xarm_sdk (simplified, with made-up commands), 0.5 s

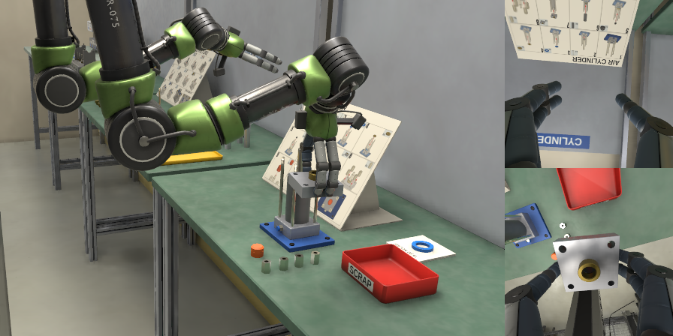R 483 -208 220, 0 1 -100, -20 -98 -1, 73, tips 0 -45 145, 12 45 147, -12 45 147. L 617 278 374, 92 0 -40, 0 100 1, 80, tips 0 49 146, 12 -48 147, -12 -48 147. Base. Camera -93 -1102 569, 42 85 -30, 90 -43 4
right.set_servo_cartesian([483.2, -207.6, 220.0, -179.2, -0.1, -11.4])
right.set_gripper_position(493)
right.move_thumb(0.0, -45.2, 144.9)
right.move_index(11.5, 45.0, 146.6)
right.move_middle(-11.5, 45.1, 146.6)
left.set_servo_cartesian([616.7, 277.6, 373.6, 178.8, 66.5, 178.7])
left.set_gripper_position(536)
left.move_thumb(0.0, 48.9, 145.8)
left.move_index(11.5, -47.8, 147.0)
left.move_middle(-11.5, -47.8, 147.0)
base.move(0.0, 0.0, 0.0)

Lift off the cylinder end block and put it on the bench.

right.set_servo_cartesian([478.7, -260.3, 95.8, -179.9, -0.1, -11.9])
right.set_gripper_position(394)
right.move_thumb(0.0, -7.9, 135.3)
right.move_index(11.5, 12.8, 140.6)
right.move_middle(-11.5, 13.9, 140.6)
left.set_servo_cartesian([616.6, 277.6, 373.6, 178.9, 66.5, 178.9])
left.set_gripper_position(539)
left.move_thumb(0.0, 49.0, 146.1)
left.move_index(11.5, -48.1, 147.0)
left.move_middle(-11.5, -48.1, 147.0)
base.move(0.1, 0.0, 0.0)
